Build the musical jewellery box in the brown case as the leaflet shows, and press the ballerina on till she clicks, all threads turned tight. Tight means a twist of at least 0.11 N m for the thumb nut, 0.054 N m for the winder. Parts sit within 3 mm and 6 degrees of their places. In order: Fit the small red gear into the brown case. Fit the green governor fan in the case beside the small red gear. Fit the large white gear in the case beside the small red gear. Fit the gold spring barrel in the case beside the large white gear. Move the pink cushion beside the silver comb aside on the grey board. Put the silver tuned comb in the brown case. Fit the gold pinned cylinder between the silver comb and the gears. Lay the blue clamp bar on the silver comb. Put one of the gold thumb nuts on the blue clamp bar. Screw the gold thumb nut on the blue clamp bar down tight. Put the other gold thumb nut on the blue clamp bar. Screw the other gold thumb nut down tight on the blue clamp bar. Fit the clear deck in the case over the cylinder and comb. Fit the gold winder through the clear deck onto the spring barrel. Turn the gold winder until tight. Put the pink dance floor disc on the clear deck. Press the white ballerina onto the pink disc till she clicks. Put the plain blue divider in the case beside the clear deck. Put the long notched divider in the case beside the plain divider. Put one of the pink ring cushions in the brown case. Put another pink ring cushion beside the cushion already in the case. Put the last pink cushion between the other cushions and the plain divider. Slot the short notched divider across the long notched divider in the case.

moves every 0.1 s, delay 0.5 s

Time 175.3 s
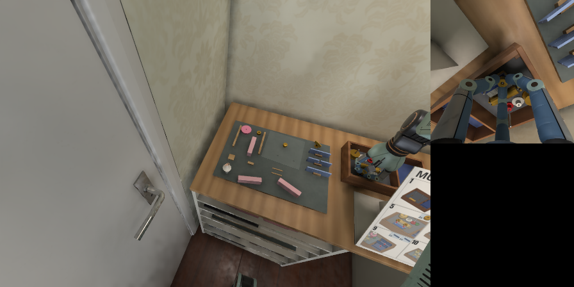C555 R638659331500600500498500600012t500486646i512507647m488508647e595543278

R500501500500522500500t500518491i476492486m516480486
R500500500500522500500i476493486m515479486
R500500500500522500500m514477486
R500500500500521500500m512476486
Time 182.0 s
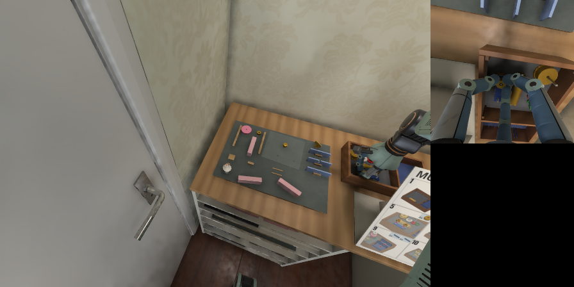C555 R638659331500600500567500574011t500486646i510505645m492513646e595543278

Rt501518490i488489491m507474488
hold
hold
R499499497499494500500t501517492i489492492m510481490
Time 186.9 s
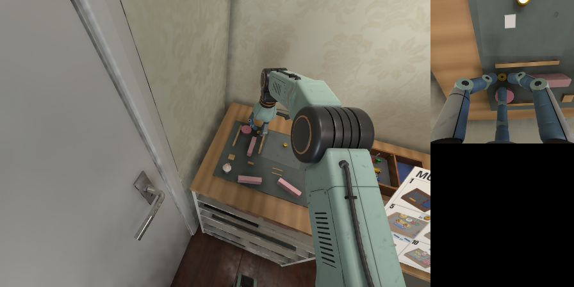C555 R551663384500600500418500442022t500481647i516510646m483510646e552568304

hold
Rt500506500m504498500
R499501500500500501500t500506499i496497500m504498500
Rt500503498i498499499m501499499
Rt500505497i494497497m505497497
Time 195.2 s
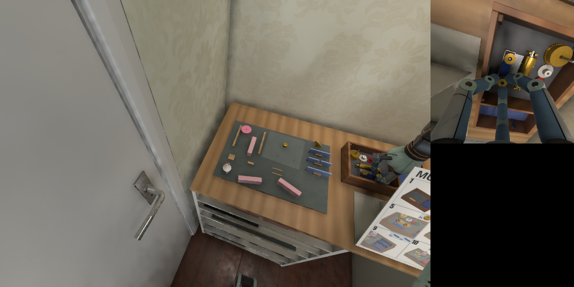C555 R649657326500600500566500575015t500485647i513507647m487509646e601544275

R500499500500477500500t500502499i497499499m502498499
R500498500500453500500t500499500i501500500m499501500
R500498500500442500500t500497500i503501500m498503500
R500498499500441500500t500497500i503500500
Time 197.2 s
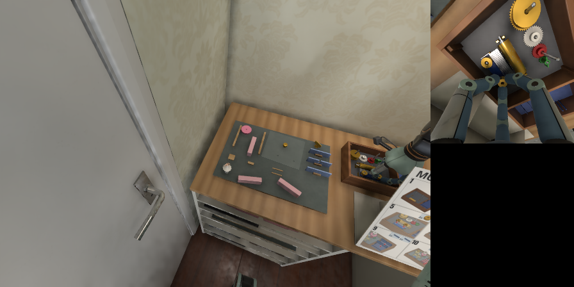C555 R649658326500600500600500499013t500486646i513506646m487508646e601545275

R500500500500440500500m498501500
R500502500500444500500t500505500i496499500m503498501
R500502500500467500500m503498501
R500502500500495500500t500506500i495498500m503497500
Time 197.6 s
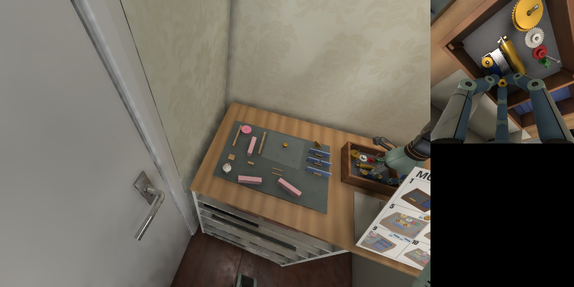C555 R649657326500600500597500523015t500485647i514507647m486508646e600544275

R500502500500523500500t500502499i499499499m501499499
R501502500500544500500t500505497i495497497m506496497
R501501500500556500500t500508496i490495495m509493495
R500501500500560500500t500510495i488495494m511492494
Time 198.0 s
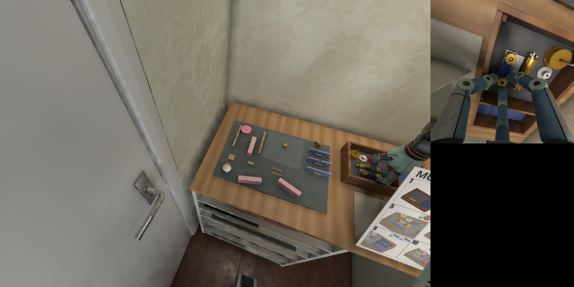C555 R649657326500600500540500592017t500485647i514508647m485509647e600544275

R500501500500560500500
R500500500500556500500
R500500500500536500500
Ri488496494
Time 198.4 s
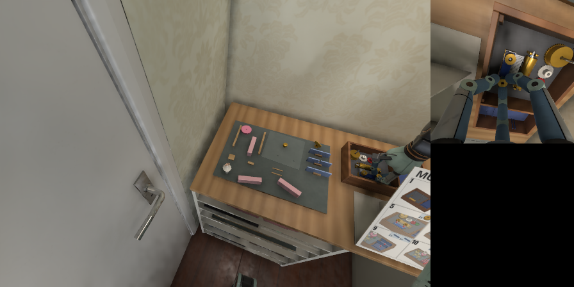C555 R649658326500600500565500576015t500486647i514507647m487509647e601544275

hold
R501500500500500500500
hold
hold
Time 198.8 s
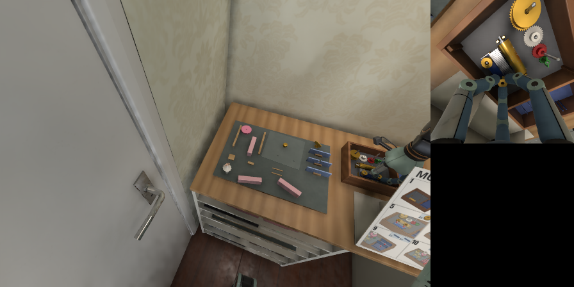C555 R649658326500600500600500499013t500487647i513506646m488508646e601545275

hold
R500500500500496500500t500507497i491497496m507494496
R500499500500475500500t500502499i497499499m503498499
R500498500500453500500t500499500i501500500m499501500
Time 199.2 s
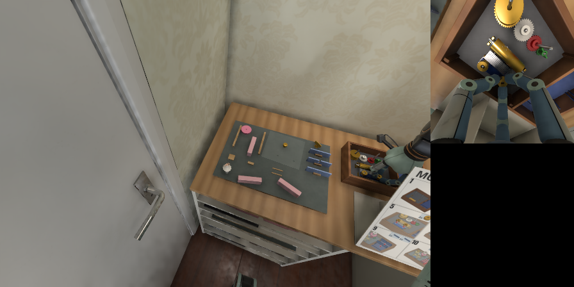C555 R649658326500600500599500488013t500486647i513506646m487508646e601545275

R500498499500442500500t500497500i503501500m498502500
R500498499500441500500t500496500i504501500m497502500
R500500500500441500500
R500502500500444500500t500506500i495498500m504497500
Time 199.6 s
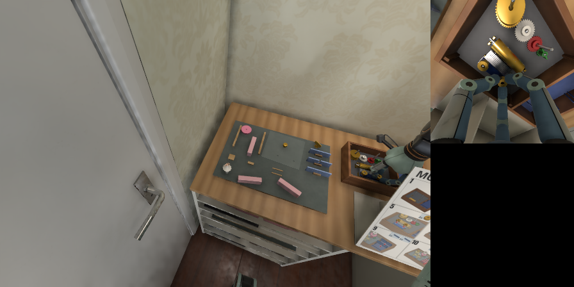C555 R649658326500600500600500494013t500486647i513507646m487508646e601545275

R500502500500467500500t500506500i495499500
R500502500500494500500t500506500i495498500
R500501500500523500500t500503499i497499499m502498499
R500501501500545500500t500506496i493496496m506496496
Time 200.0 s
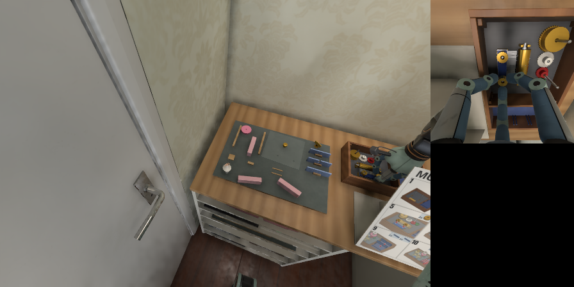C555 R649657326500600500562500578021t500482647i516508647m484510647e600544275

R500501501500556500500t500509495i489494494m510493494
R500501500500560500500t500511494i488494493m511493493
R500501500500560500500t500510495
R500500500500555500500m510492494
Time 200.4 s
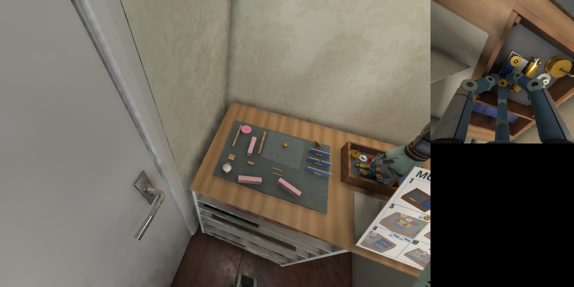C555 R649658326500600500543500590015t500486648i514507647m486508648e601544275

R501500500500535500500
R501500500500509500500t500507497i491496496m507494496
R500499500500477500500t500503499i497499499m503498499
R500498500500453500500t500499500i501501500m499501500
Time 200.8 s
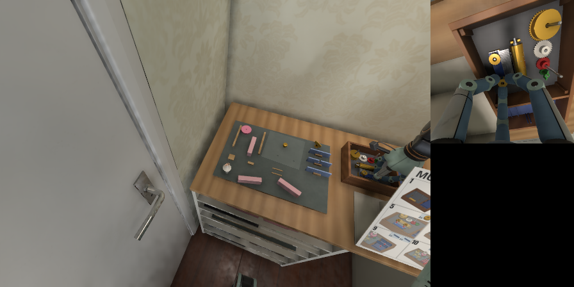C555 R649658326500600500598500518013t500487647i513506646m488509646e601545275

R500497500500442500500t500497500i503501500m498503500
R500498500500440500500t500496499i504501499m498503499
R500500500500440500500i503501500
R500502500500445500500t500505500i496499500m503497500
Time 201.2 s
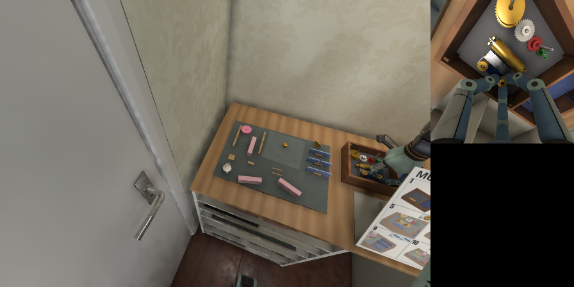C555 R649658326500600499600500494013t500486647i513506646m487508646e601545275

R500502500500466500500t500504500i496499500m502497500
R500502500500495500500t500505500i495499500m503497500
R500501500500524500500t500499500i496498500m499500500
R500501500500545500500t500504498i496498498m503497498
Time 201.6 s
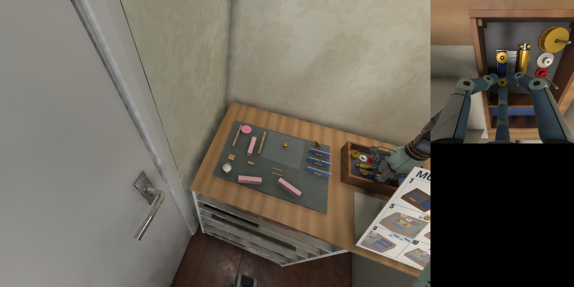C555 R649657326500600500571500571020t500483647i516508646m485510646e600544275

R500501500500555500500t500507497i492496496m508495496
R501501500500558501500t500510495i489495493m511493494
R501500500500559500500t500509496i489496494
R500500500500555500500m510492495
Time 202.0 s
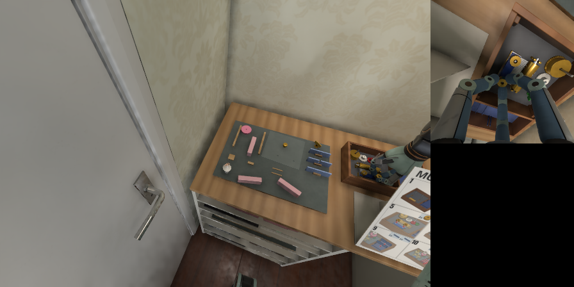C555 R649658326500600500544500590015t500485647i514507647m486509647e601544275

R500500500500535500500i489497495m509492495
R500500499500509500500t500506497i492498496m507494496
R500499499500478500500t500502499i497499499m502498499
R500498499500453500500t500499500i501500500m499501500
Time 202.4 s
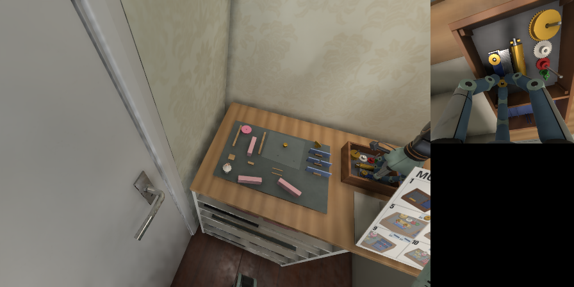C555 R649658326500600499598500519013t500486646i513505646m488509646e601545275

R500497500500442500500t500497500i503501500m497502500
R500497500500440500500t500497500
R500500500500441500500
R500502500500444500500t500505500i495499500m503497500
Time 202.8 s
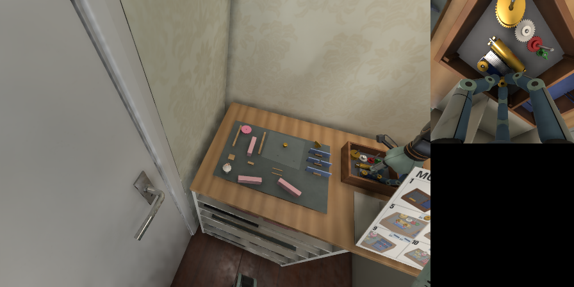C555 R649658326500600500600500494013t500486646i513506646m488509646e601545275

R500503500500466500500t500505500i495499500m503497500
R500502500500494500500t500505500
R500501500500523500500t500502499i498500499m501499499
R501501500500545500500t500505497i494497497m505497497
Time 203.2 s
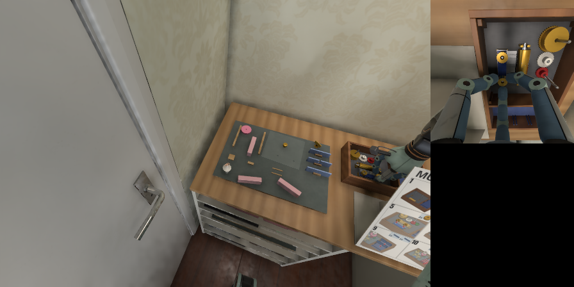C555 R649657326500600500571500571019t500483647i516507646m485510646e600544275

R501501500500556500500t500508496i490495495m509494495
R500501500500559500500t500509496i488494494m510494495
R500501500500560500500i488495494
R500501500500555500500
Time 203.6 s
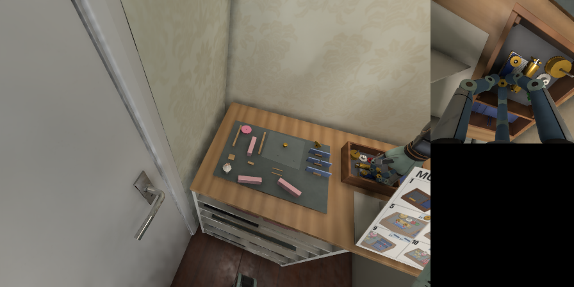C555 R649658326500600500543500590015t500486647i514507647m486509647e601544275

R501501500500535500500t500508496
R501500500500513500500
hold
hold
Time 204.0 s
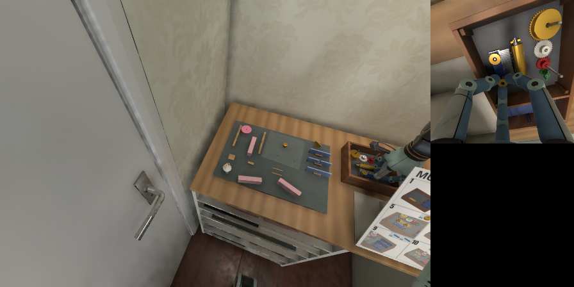C555 R649658326500600500596500529013t500487646i514506646m487508646e601544275

hold
R500500500500495500500t500506497i491497496m506496497
R500499500500475500500t500502499i497499499m502498499
R501498500500453500500t500499500i501500500m499501500
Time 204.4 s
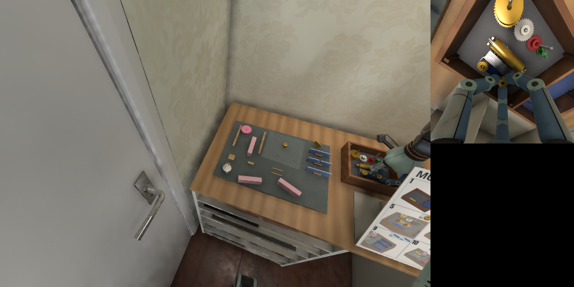C555 R649658326500600500599500487013t500486646i513506646m487508646e601545275

R501498500500442500500t500497500i503501500m498502500
R500498500500441500500t500497500i503501500m498502500
R500500500500441500500
R500502500500444500500t500505500i495499500m503498501
R500502500500466500500i495499500
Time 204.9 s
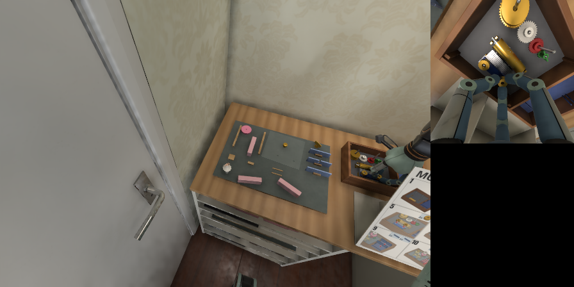C555 R649658326500600500600500503014t500486647i513507646m487508646e601545275

R500502500500494500500t500506500i495498500
R500501500500523500500t500502499i498499499m501499499
R500502500500545500500t500505497i494496497m506496497
R500502500500556500500t500508495i490495494m509493494
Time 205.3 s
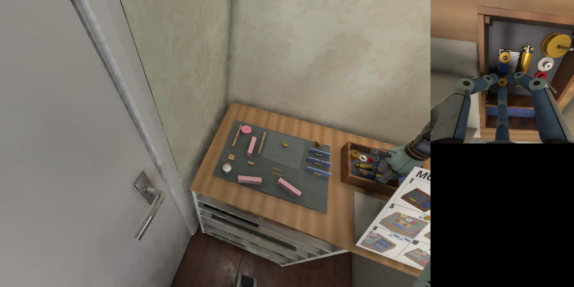C555 R649657326500600500563500578020t500483647i516508647m484509646e600544275

R500501500500558500500t500510495i487494493m511492493
R500501500500559500500
R500500500500556500500i488495494m510493494
R500500500500536500500
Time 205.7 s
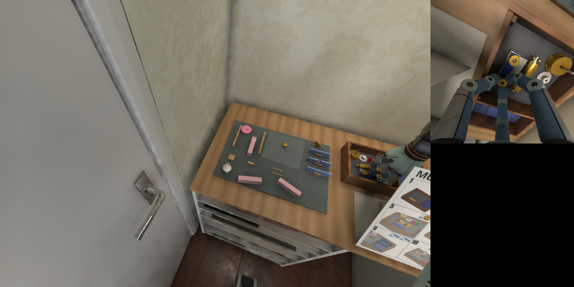C555 R649658326500600500550500587015t500486648i514507647m486509647e601544275

R500500500500509500500t500507497i491496496m507494496
R500499500500477500500t500502499i497499499m503498499
R500498500500453500500t500499500i501500500m499501500
R500498500500442500500t500497500i503501500m498502500
